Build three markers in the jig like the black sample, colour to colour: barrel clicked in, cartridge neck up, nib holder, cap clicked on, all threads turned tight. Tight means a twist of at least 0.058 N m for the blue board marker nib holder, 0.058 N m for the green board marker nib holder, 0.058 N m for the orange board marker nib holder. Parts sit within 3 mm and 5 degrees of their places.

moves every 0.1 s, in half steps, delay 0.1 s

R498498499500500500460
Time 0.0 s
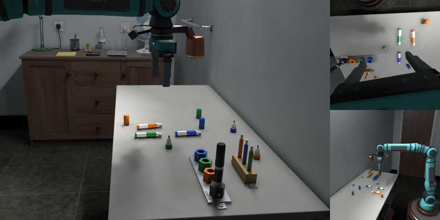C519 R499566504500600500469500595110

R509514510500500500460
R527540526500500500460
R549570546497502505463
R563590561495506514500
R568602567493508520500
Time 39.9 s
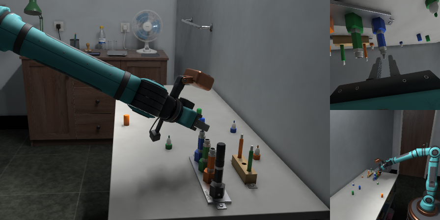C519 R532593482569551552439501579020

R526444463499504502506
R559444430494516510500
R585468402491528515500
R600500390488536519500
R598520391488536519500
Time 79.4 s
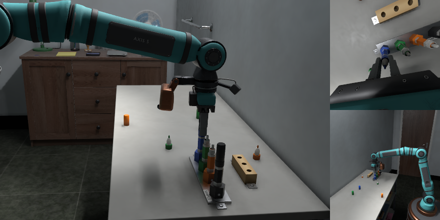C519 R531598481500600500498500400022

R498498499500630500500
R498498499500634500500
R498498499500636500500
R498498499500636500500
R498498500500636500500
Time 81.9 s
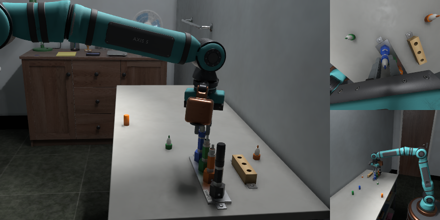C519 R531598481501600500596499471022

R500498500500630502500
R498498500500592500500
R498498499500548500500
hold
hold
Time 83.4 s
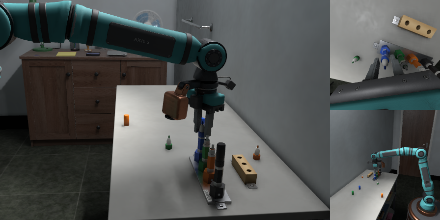C519 R531599481500600501570501429032

R498496499500364498500
R498496500500364500500
R498498500500364500500
R498498500500364500500
R498498499500364498500
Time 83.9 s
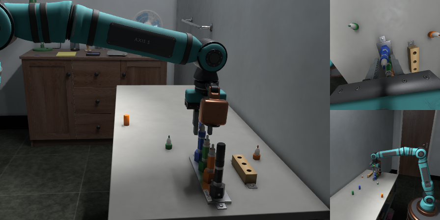C519 R531599481499600500595500532032

R498496499500364498500
R498498500500364498500
R498498500500364500500
R498498500500366500500
R498498499502400500500
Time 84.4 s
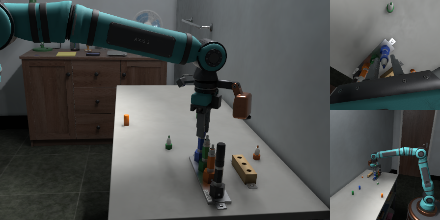C519 R531599481500600500533500595032

R498496499502444500500
hold
hold
R498498500
hold
R498498500500502500484
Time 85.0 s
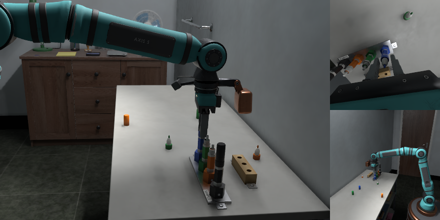C519 R531599480500600500498500600032

hold
hold
hold
R498498500500516498500
R498498500500558498500
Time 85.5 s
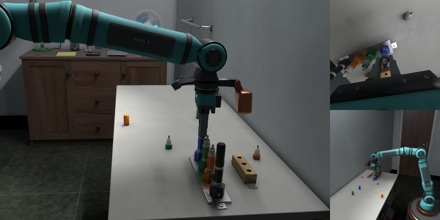C519 R531599481500600500500500600022

R496498501500600498500
R496498501500626500500
R496498501500634500500
R498498500500636502500
R498498500500636502500
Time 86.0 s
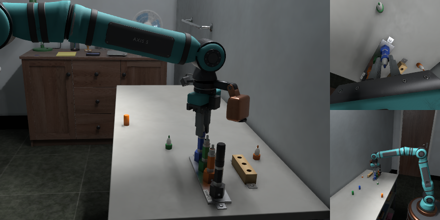C519 R531599481501600500569499572022

R498498500500636502500
R498498500500636500500
R498498500500638500500
R498498500500638500500
R498498500500638502500
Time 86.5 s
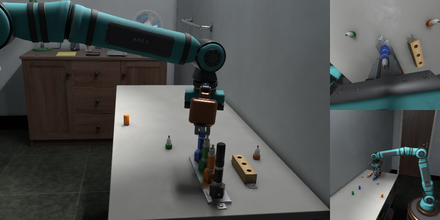C519 R531599481501600500598499479022

R498498500500636502500
R498498500500628502500
R498498499500588500500
R498498499500546500500
hold
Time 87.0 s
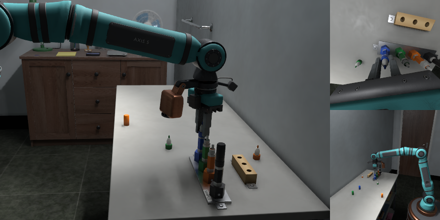C519 R531599481500600500546500411022

hold
hold
R498498500500500500510
hold
hold
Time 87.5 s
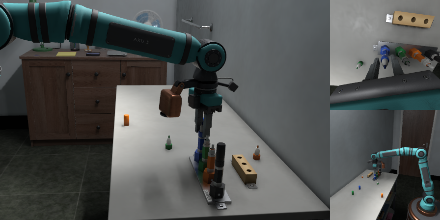C519 R531599481500600500545500411032

hold
R498496500500490500500
R498496500500452500500
R498498500500408500500
R498498500500378500500
R498498499500366500500
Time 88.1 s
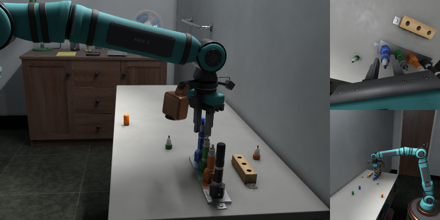C519 R531599481500600500571500430032

R498496499500364498500
R498496499500364498500
R498498500500364498500
R498498500500364500500
R498498500500380500500
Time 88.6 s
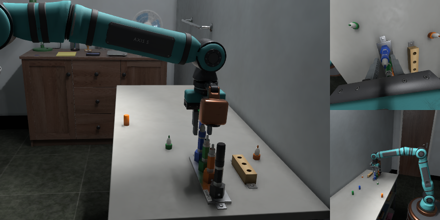C519 R531599481500600500594500534032

R498498500500422500500
hold
hold
hold
hold
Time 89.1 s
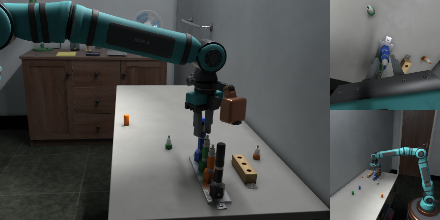C519 R531599481500600500577500563032

R498496499500500500484
hold
hold
hold
R498496500500518500494
R498498499500560500500
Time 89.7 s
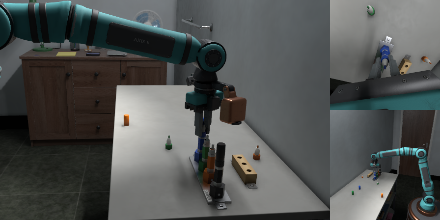C519 R531599481500600500577500563022

R498498499500600500500
R498498499500626500500
R498498499500634500500
R498498500500638500500
R498498500500638500500
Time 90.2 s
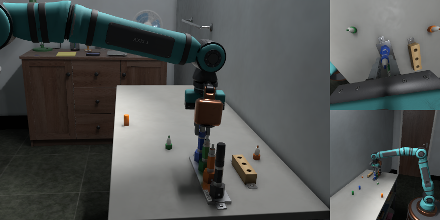C519 R531599481501600500600499492022

R498498500500638500500
R498498500500638502500
R498498500500612502500
R498498500500570500500
R498498499500530500500
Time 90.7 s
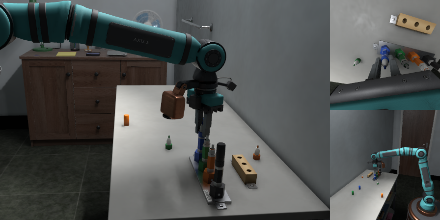C519 R531599481500600500551500414023

hold
hold
hold
R498496500500502500510
hold
hold
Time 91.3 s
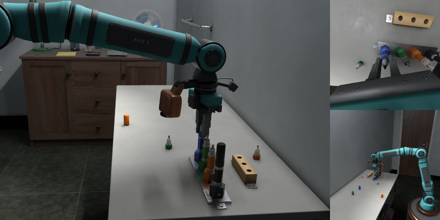C519 R531599481500600500545500411030

hold
hold
R498498499
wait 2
R496464501500498500500
R492430502500490500512
R479412514500458500500
